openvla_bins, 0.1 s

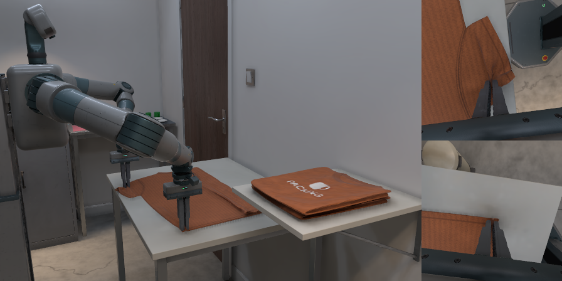R -95 306 1330, 2 97 23, -91 11 -40, 5. L -400 211 1762, 1 97 23, -91 10 -39, 6. Base. Camera 1411, -1 -97 -23

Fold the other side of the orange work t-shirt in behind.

128 128 128 128 128 128 5 129 128 128 128 128 128 6 128 128 128
